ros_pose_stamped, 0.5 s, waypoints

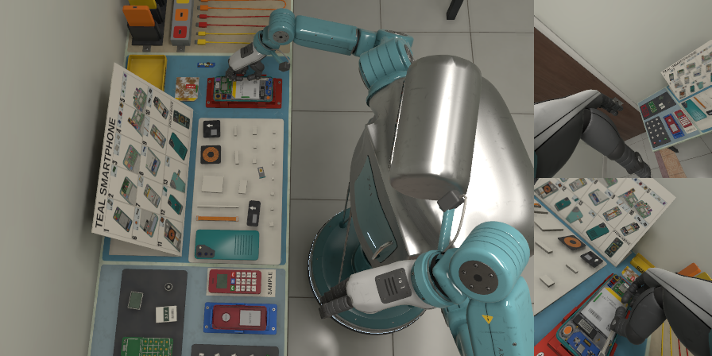R 313 -498 874, 3 11 -99, 98 -18 1, 2, tips 18 34 105, 18 60 107, 7 43 74. L 256 198 1483, 0 0 -100, -100 0 0, 96, tips 15 12 123, 21 -106 124, 4 -106 125. Base. Camera 387 268 2296, -4 -32 -95, -97 24 -4
right_pose: {position: {x: 0.3133, y: -0.4981, z: 0.8741}, orientation: {x: -0.766, y: -0.640, z: -0.046, w: 0.032}}
right_gripper: {position: 0.0025}
right_thumb: {thumb_x: 0.0180, thumb_y: 0.0340, thumb_z: 0.1055}
right_index: {index_x: 0.0184, index_y: 0.0596, index_z: 0.1070}
right_middle: {middle_x: 0.0066, middle_y: 0.0433, middle_z: 0.0739}
left_pose: {position: {x: 0.2558, y: 0.1982, z: 1.4834}, orientation: {x: 0.707, y: -0.707, z: 0.000, w: 0.001}}
left_gripper: {position: 0.0960}
left_thumb: {thumb_x: 0.0152, thumb_y: 0.0120, thumb_z: 0.1231}
left_index: {index_x: 0.0212, index_y: -0.1057, index_z: 0.1242}
left_middle: {middle_x: 0.0041, middle_y: -0.1062, middle_z: 0.1253}
base: {forward: 0.0000, left: 0.0000, turn_left: 0.000}

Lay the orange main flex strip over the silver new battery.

right_pose: {position: {x: 0.4094, y: -0.3471, z: 0.8816}, orientation: {x: -0.541, y: -0.839, z: -0.052, w: 0.036}}
right_gripper: {position: 0.0033}
right_thumb: {thumb_x: 0.0180, thumb_y: 0.0334, thumb_z: 0.1062}
right_index: {index_x: 0.0182, index_y: 0.0606, index_z: 0.1077}
right_middle: {middle_x: 0.0066, middle_y: 0.0434, middle_z: 0.0747}
left_pose: {position: {x: 0.2557, y: 0.1984, z: 1.4832}, orientation: {x: 0.707, y: -0.707, z: 0.000, w: 0.001}}
